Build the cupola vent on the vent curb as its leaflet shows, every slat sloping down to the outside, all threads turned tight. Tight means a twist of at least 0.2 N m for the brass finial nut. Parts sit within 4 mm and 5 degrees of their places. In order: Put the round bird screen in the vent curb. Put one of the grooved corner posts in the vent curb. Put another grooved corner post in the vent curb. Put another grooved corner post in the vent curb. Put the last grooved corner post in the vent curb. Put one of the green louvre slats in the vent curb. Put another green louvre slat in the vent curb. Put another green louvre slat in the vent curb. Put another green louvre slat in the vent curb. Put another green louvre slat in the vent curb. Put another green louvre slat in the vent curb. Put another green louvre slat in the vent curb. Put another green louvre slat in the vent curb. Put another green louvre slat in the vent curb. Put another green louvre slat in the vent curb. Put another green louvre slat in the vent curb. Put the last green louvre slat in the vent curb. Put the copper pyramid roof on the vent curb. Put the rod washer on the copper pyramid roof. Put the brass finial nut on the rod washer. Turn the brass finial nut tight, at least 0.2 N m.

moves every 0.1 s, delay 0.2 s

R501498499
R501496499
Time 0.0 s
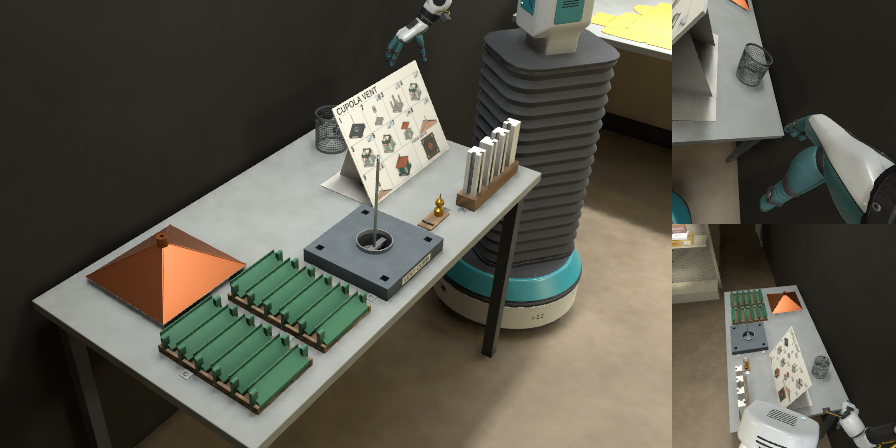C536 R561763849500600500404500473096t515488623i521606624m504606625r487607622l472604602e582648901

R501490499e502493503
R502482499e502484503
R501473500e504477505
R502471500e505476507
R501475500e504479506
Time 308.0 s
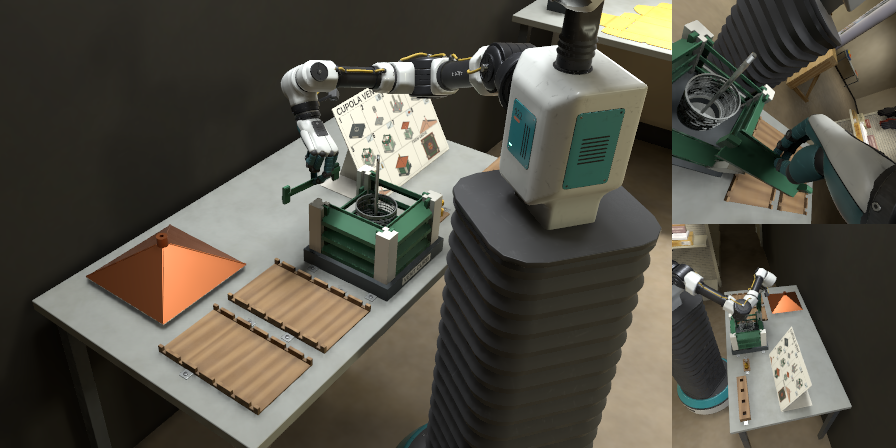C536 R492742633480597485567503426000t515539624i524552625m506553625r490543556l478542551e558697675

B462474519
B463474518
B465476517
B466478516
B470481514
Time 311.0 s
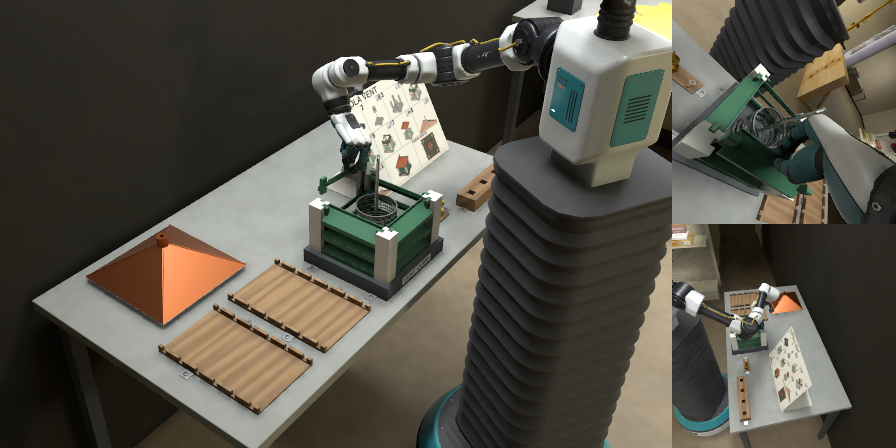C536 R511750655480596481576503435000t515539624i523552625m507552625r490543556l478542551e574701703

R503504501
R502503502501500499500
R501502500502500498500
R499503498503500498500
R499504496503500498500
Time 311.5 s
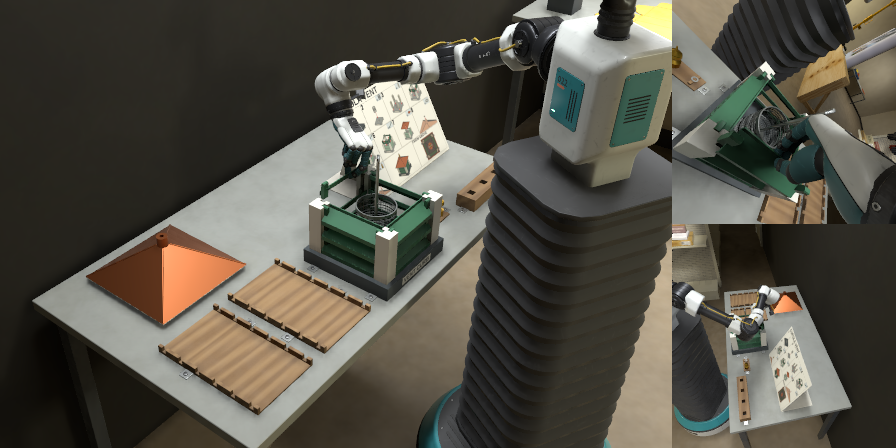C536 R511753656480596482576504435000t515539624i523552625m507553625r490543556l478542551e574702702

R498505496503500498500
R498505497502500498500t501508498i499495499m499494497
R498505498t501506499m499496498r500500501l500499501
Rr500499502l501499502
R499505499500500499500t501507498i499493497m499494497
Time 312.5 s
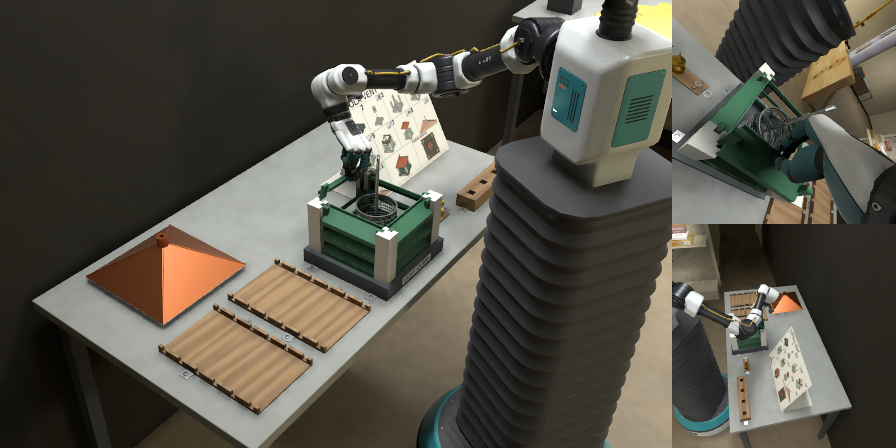C536 R511754655483598486577504436000t515541624i524554626m506555626r490542558l479541553e573707698

R499495499
R499491498m500494497r500500499l500500499
R500489498
R501491498t501511496
R501494499
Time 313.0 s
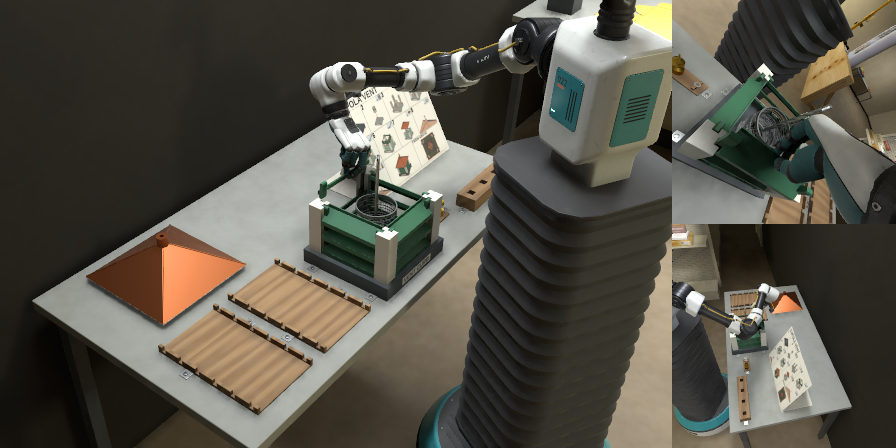C536 R510751655484598486576504436000t515539624i524552626m507553625r490543556l478542551e572705699

R501496499
hold
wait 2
R501498500497499500500
R501498500495499500500
R501498501494499499500
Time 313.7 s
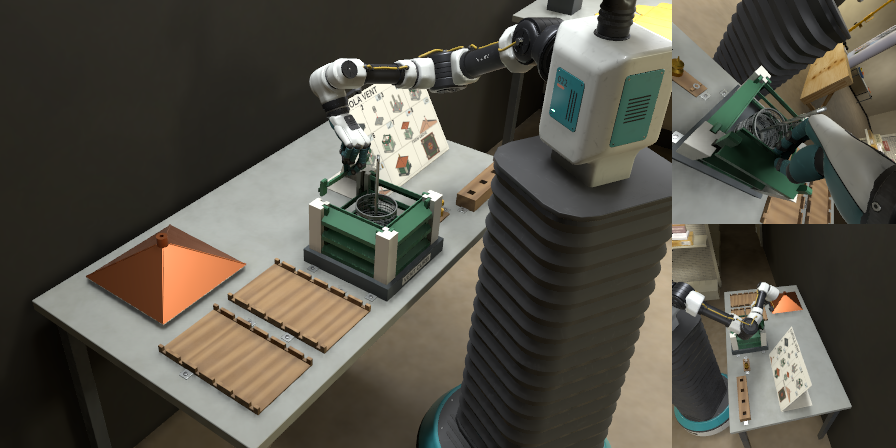C536 R511750655483598486576504436000t515539624i524552626m507553626r490543556l478542551e572705699

R501499500494498499500
R501503500
R501506500
R502506501499500500500
R503503502500500500500
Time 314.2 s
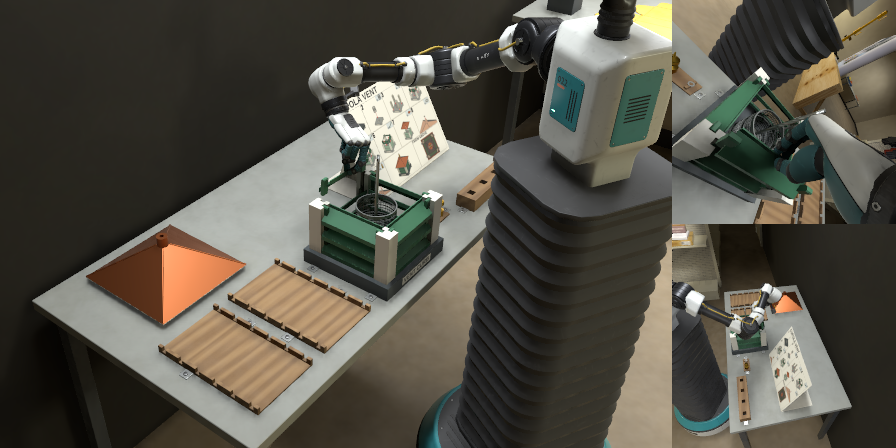C536 R511750655485596477578497438000t515539624i524552626m507553626r490543556l478542551e572703700

R502502501501500499500
R501503499503500498500
R499503497504500498500
R498503496504500498500t501512496i498494498m499496498
R499502496503500498500
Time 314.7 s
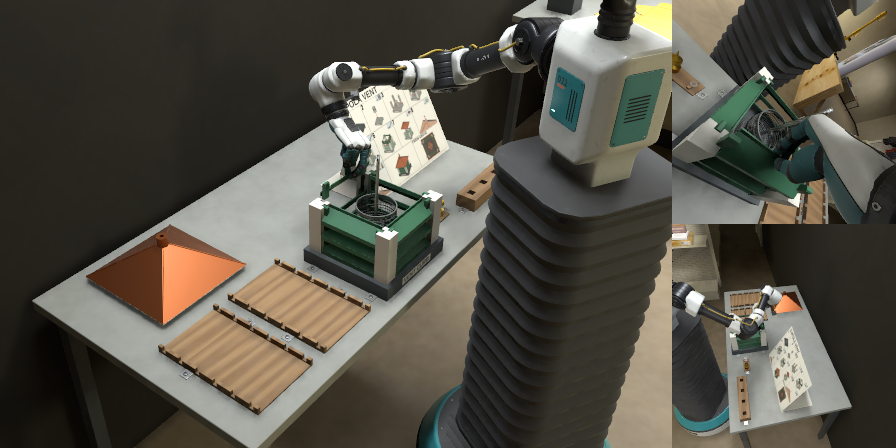C536 R511754656487597478578497438000t515539624i524552626m507553626r490543556l478542551e572706698

R500501497
hold
hold
hold
hold
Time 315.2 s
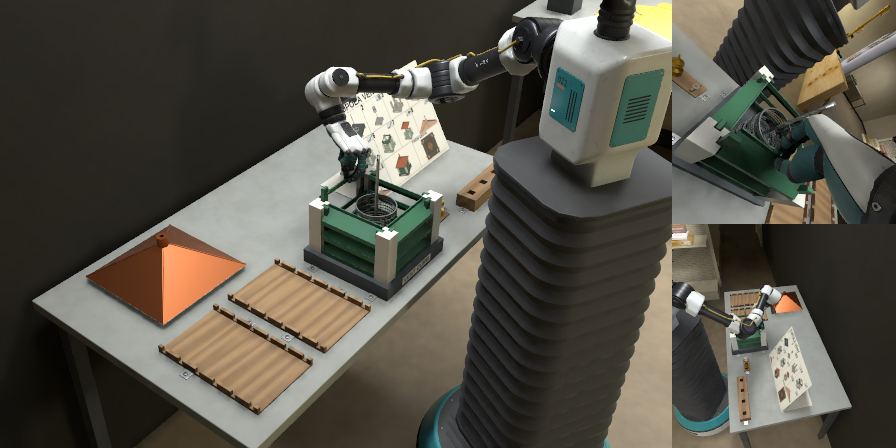C536 R511755655489598482578497438000t515540624i524552626m507553626r490543556l478542551e571709694

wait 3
R501503500500500499500
R501509500
R501516500500500499500
R501518500
R501513499
R501507499501500500500
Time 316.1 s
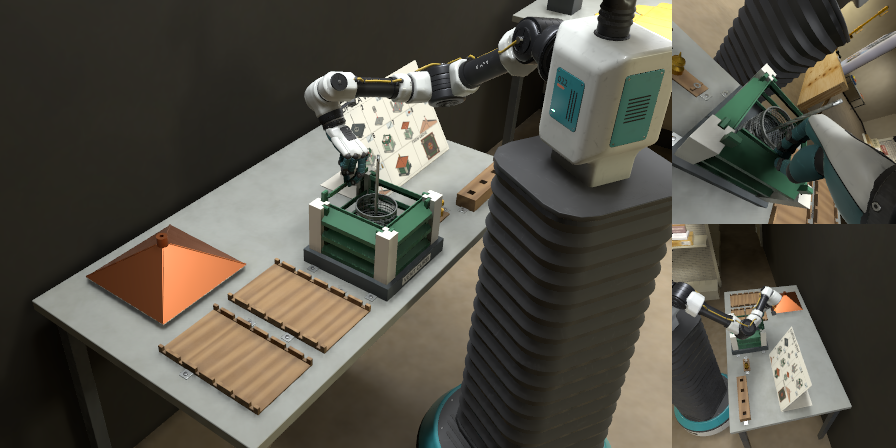C536 R511759655490598481578496438000t515540624i524552626m507553626r490543556l478542551e571711692

R501502499
R501500499
hold
hold
Rt501506498i499497499m500498499
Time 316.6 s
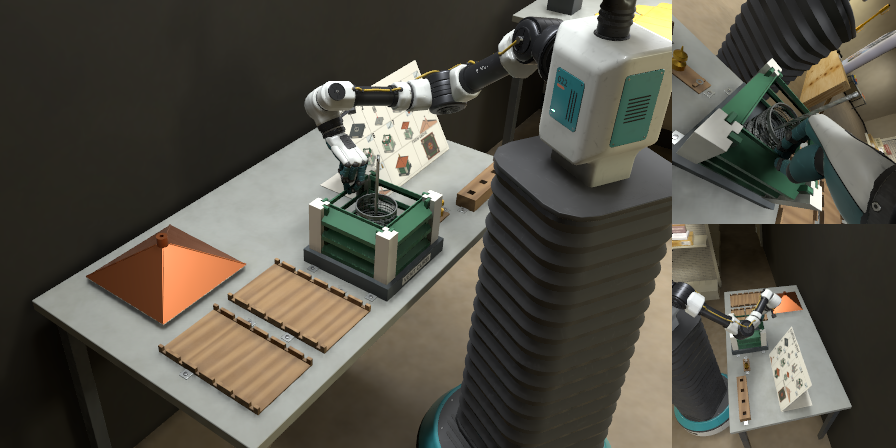C536 R511764655491598482578496438000t515540624i524552626m507553626r490543556l478542551e571714690

R500499500t500499500i500499500m500499500
Rt500498500i500502500m500502500
Rt500496500i500504500m500504500
Rt500493500i500513501m500509500r500499502l500499501
Ri500509499m500507500r500499504l500500503
Rt500497500i500505499l500499504
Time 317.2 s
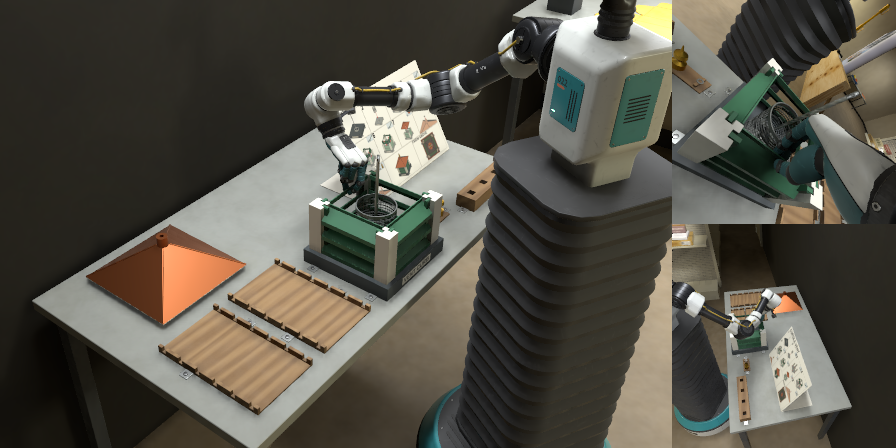C536 R511764656491598482578496438004t515537624i524555626m507556626r490543556l478542551e571714689

Ri500499499r500499506l501497504
Rr500499505l501498505
R500497500m500499499r500499505
R499492500r500500502
R499484500r500500502l500500502
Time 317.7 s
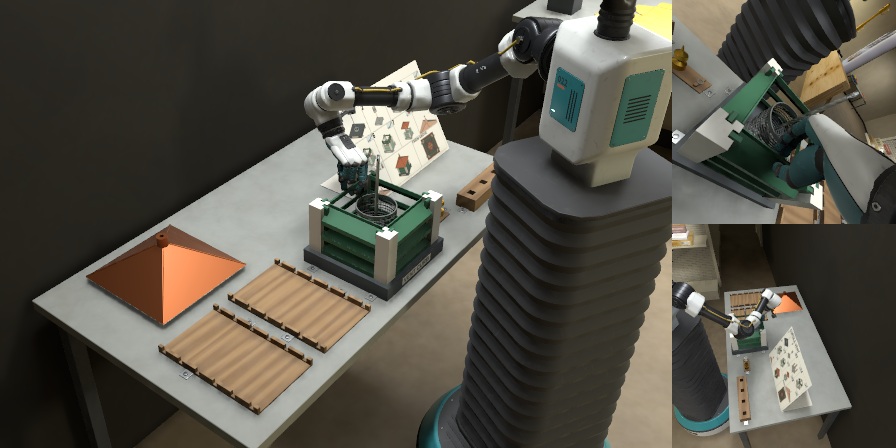C536 R511764656491598482578496438015t515532624i524562626m507562626r490541564l478539557e571714690

R500480500
R501480500
R501485499l501500500
hold
hold
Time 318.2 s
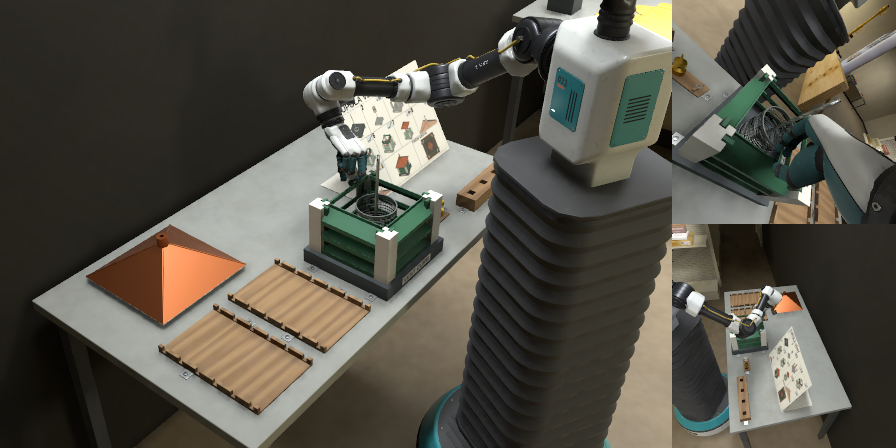C536 R510756656490598482578496438014t515532624i524561626m507561625r490541566l478539560e570710693

hold
B500499501
B503498508
B510497521
R499499499 B517496536
B524494550
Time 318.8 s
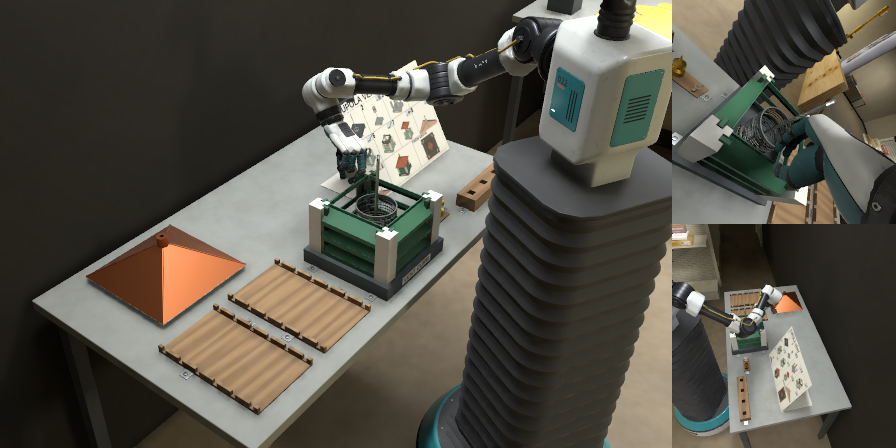C536 R509755654491598482579496439014t515532624i524561626m507561625r490541566l479539559e565710691

B529492560
B533492567
B535492573
B535492574
B534492572
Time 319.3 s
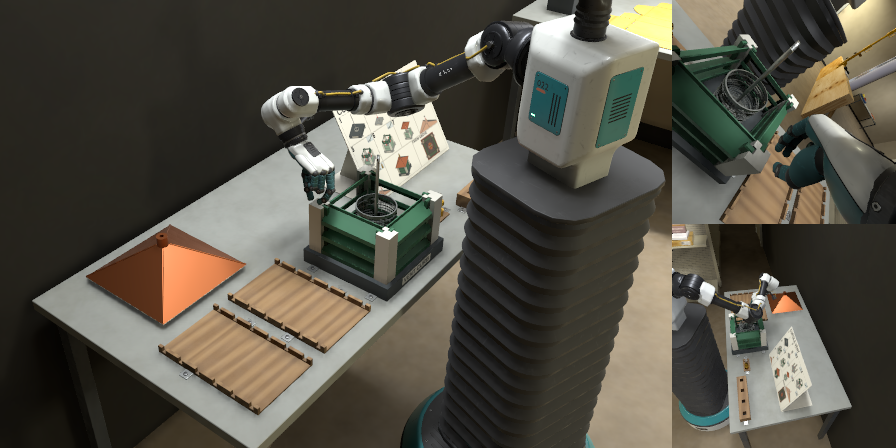C536 R487756628494598480589496454014t515532624i524561626m507561625r490541566l479539559e539710675

B531492565
B527493556
B521494544
B514496530
B507498516
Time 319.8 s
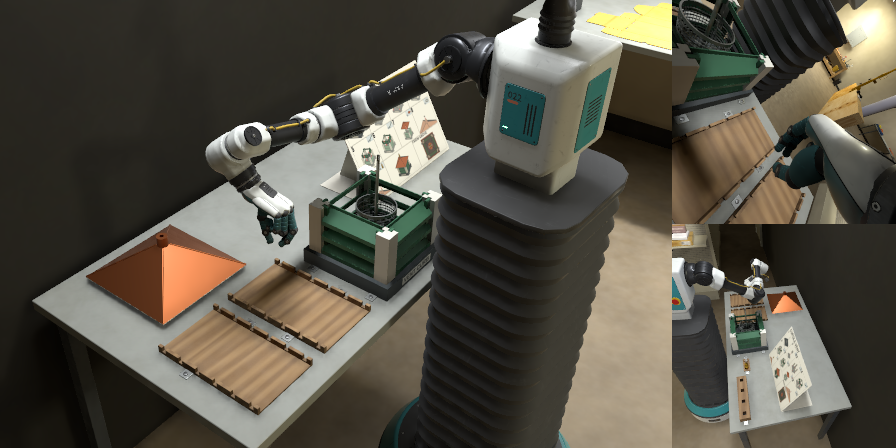C536 R468756587499598480597496478014t515532624i524561626m507561625r490541566l479539559e506710646

hold
R503497502
hold
hold
hold
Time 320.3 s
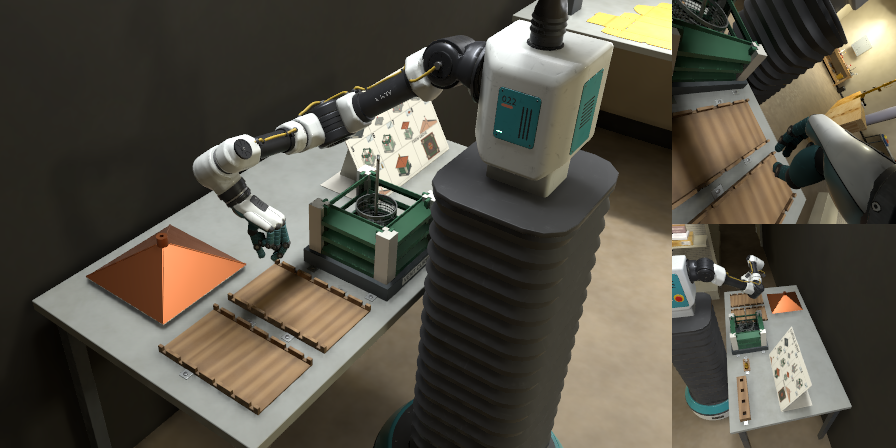C536 R466755578500598480599496483014t515532624i524561626m507561625r490541566l479539559e500710639

hold
hold
hold
R498499502501505500500t500497500i500502499m500503500
R493499503503511500500t500485500i500514499m500515500
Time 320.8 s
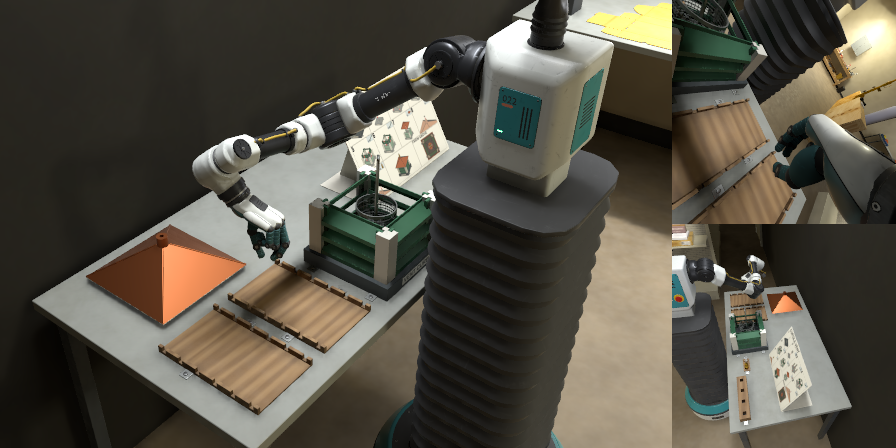C536 R465756577500598480599496483014t515532624i524561626m507561625r490541566l479539559e500710639

R486500506506519501500i500515500
R480501508508526501500
R475502510509531500500
R473502511509534500500
R471502511508535500500
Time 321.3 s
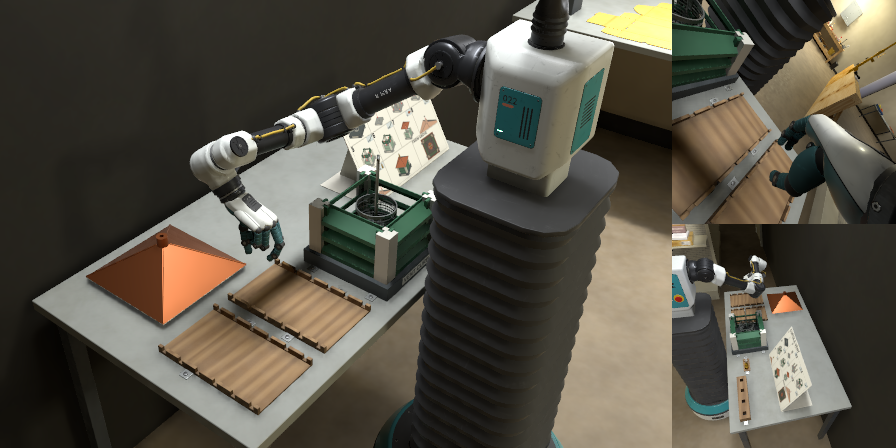C536 R458757581495599490589499454043t514518624i524576625m507576625r490541566l479539559e499706643

R470502511508535500500
R469502512507535500500
R470502513506535501500
R470502514505535501500
R469502515504535501500
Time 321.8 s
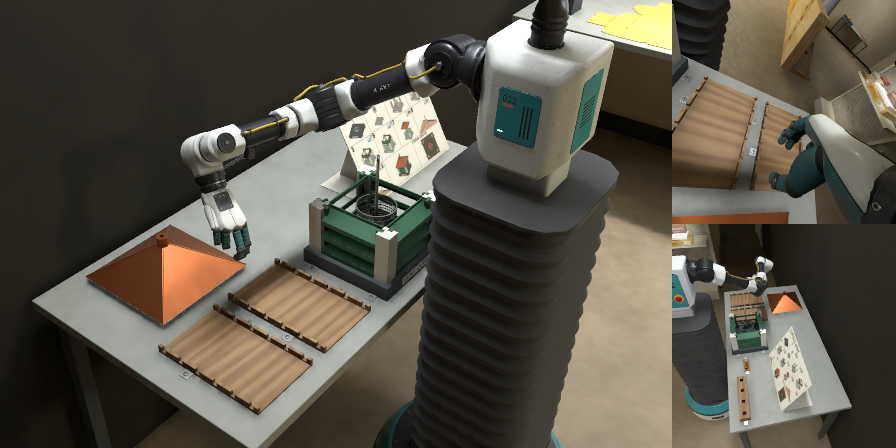C536 R444759587496600506550508414044t514517624i524576625m507576625r490541566l479539559e498702645

R469502516504536501500
R470502517503535501500
R470501518502535502500
R470501519502535503500
R470501521501536503500
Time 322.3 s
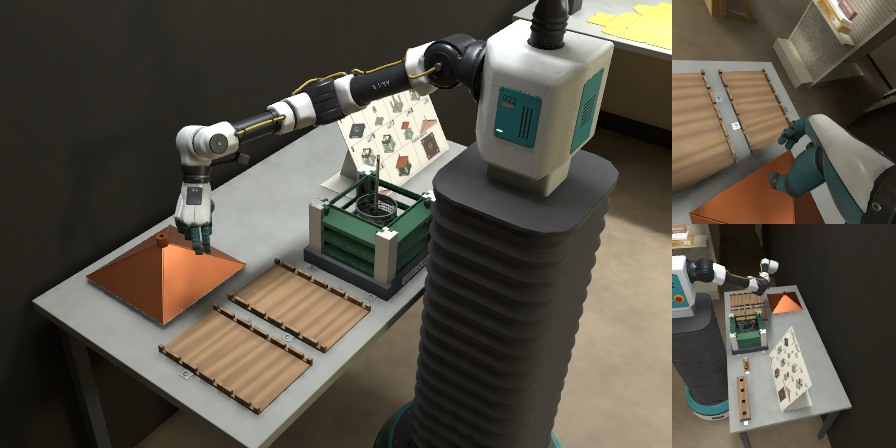C536 R428760595503599515489515402044t514517624i524576625m507576625r490541566l479539559e497700648

R472502522500535503500
R472501523499535504500
R473501524498535504500
R474501525497535505500
R476501526496535506500
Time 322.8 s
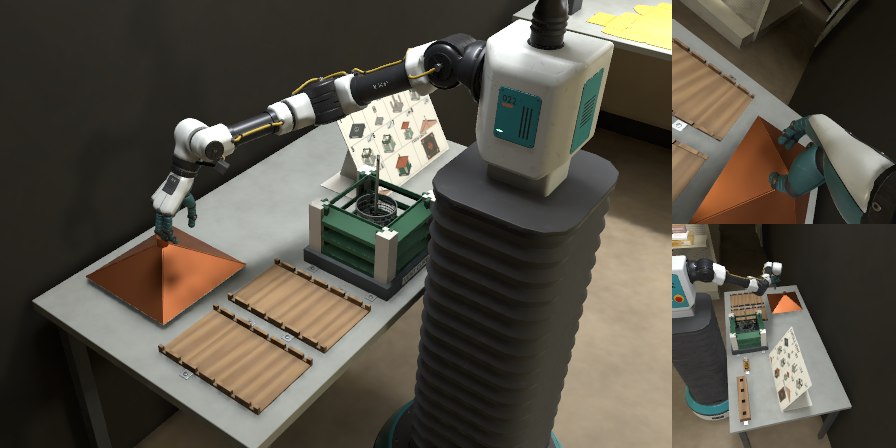C536 R412762606508599512432514428044t514517624i524576625m507576625r490541566l479539559e498700648

R479503525496532506500
R483506522497528506500
R488512515498520505500
R494516508499511503500
R499514503
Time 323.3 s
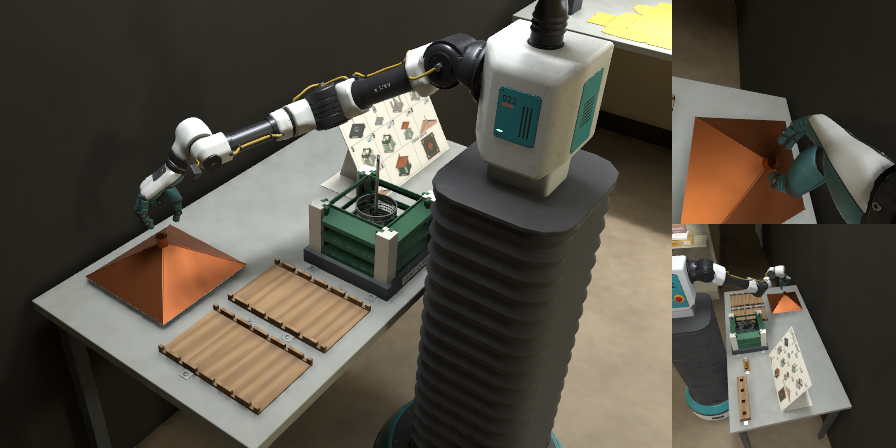C536 R399764619503600501403503476044t514517624i524576625m507576625r490541566l479539559e499703647

R501509500500501501500
R502504499
hold
R502499500
hold
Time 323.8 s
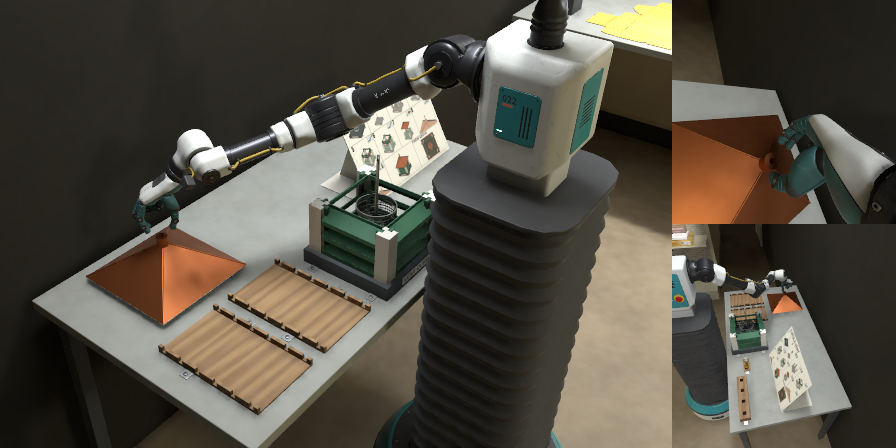C536 R397771621500600500401500486044t514517624i524576625m507576625r490541566l479539559e499707641

hold
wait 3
R503497499
hold
hold
hold
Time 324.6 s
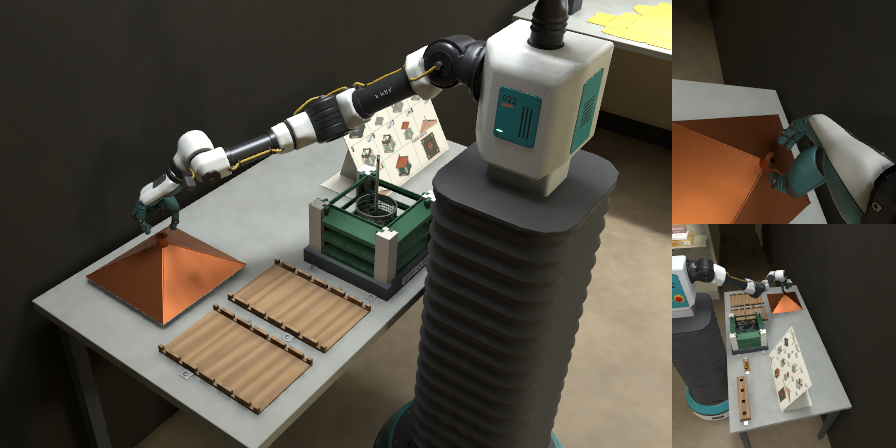C536 R397771621500600500401500486044t514517624i524576625m507576625r490541566l479539559e499708642

R502501499
R503504498
R503510497
R503513498
R503515499
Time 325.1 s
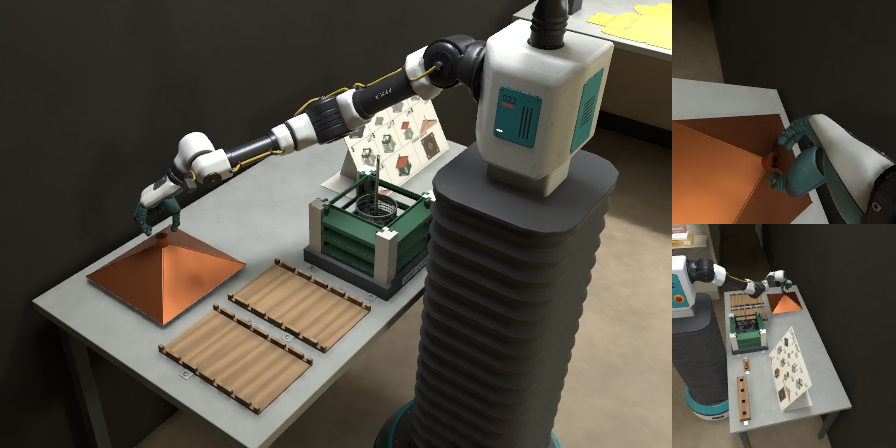C536 R397772621500600500401500486044t514517624i524576625m507576625r490541566l479539559e500708641

R502512500
R502508499
R502504499
R502501500
R502500500
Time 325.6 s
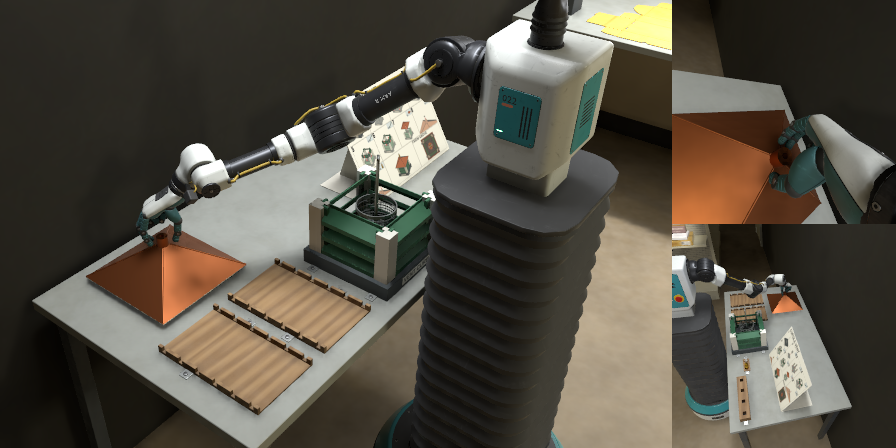C536 R397779621500600500401500486044t514517624i524576625m507576625r490541566l479539559e499711635

hold
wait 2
Rt501513500i500488500m500489500
hold
Rt500512500i500487500m500488500
Rt500505500i500497500m500495500
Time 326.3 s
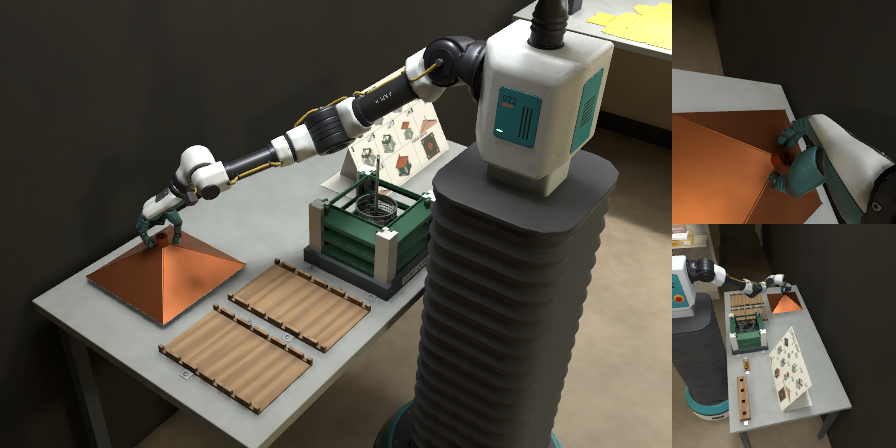C536 R397780621500600500401500486040t515519624i524575626m507574625r490541566l479539559e499711634

Rt501511497i499495498m499496498r500500499l500500499
Rt503527489i498487495m499488494r500500497l500500498
Rt505541479i497479492m499481490l501500497
Ri497480492r500500497
Rt503537482i497480492m499481491r500500497l501501497
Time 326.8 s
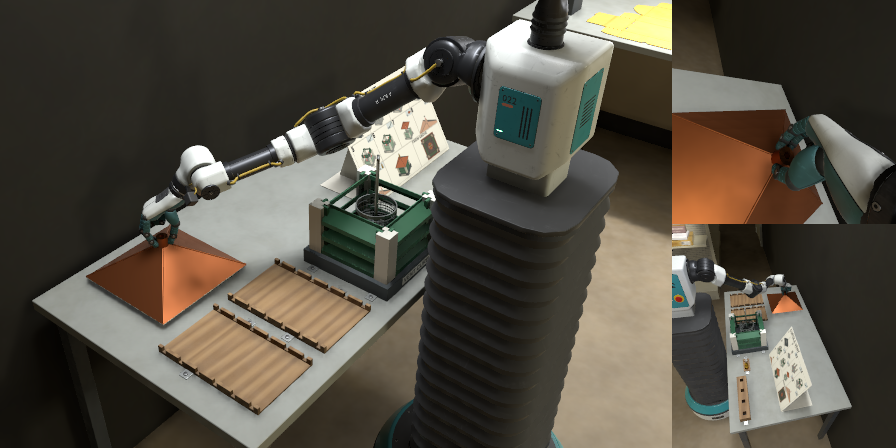C536 R397780621500600500401500486019t516531624i524564625m506565625r490541564l479539558e499711634

Rt503540479i496478491m498479490
Rr500500497l500500498
Rr500500497l500500498
R502495500l500500498
R502491500r500501497l500501498
R501485500
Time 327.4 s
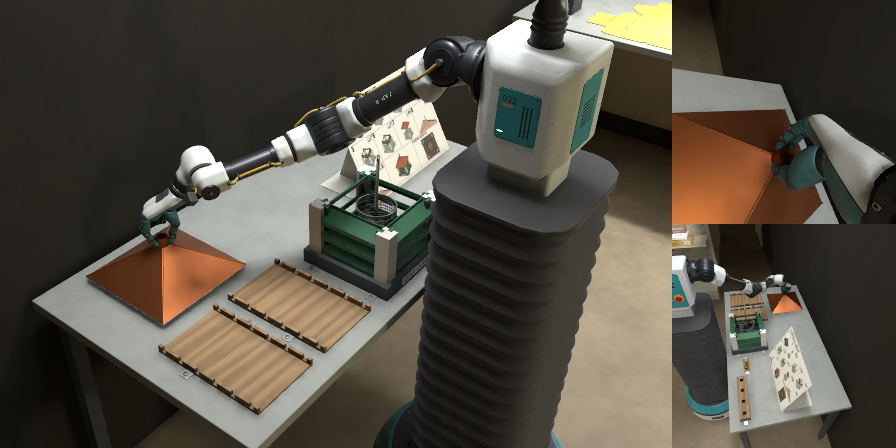C536 R397780621500600500401500487018t517531624i524563625m507565624r490540560l479540554e499711634

R501477499
R502473499r500501498l500501499
R503471500
R502478500
R502487500t507539480i497481493r499501499
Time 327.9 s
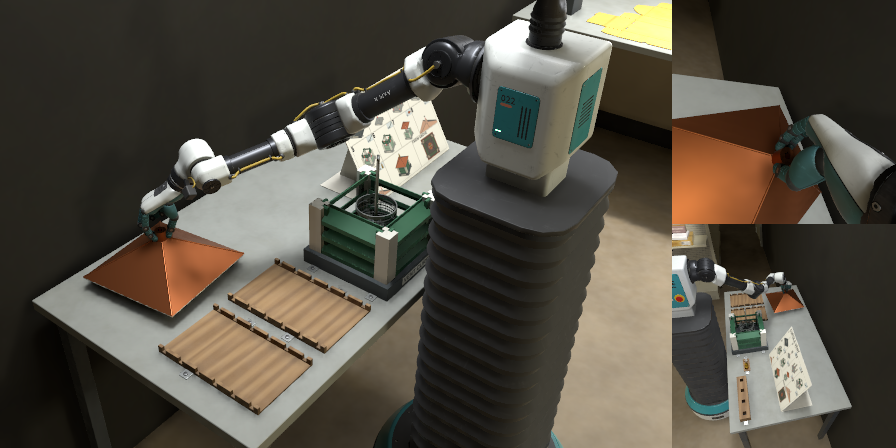C536 R397774620500600500401500486017t513532624i524562625m507565625r490542557l478541552e500708641

hold
Rt507538481
R502495500
Rt507536482i495483493m498480490
Rt507535483m498480491
